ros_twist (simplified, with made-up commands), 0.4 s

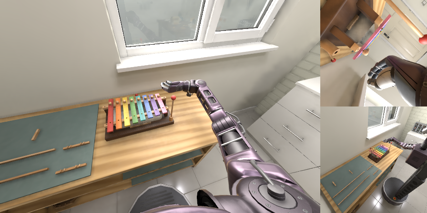R 639 -159 177, 83 55 -4, -55 83 2, 3, tips 13 32 104, 20 47 105, 5 48 105, -9 34 55, -18 33 50. Base. Head -13 47. Camera 129 -20 554, 66 -15 -73, -22 -97 0

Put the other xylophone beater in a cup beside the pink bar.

twist: {linear: {x: -0.002, y: 0.006, z: 0.004}, angular: {x: -0.03, y: 0.11, z: 0.01}}
gripper: {position: 0.003}
thumb: {thumb_x: 0.000, thumb_y: 0.000, thumb_z: 0.000}
index: {index_x: 0.000, index_y: 0.000, index_z: 0.000}
middle: {middle_x: 0.000, middle_y: 0.000, middle_z: 0.000}
ring: {ring_x: 0.000, ring_y: 0.000, ring_z: 0.000}
little: {little_x: 0.000, little_y: 0.000, little_z: 0.000}
cmd_vel: {linear: {x: 0.000, y: 0.000}, angular: {z: 0.000}}
head: {pan: 0.00, tilt: 0.00}
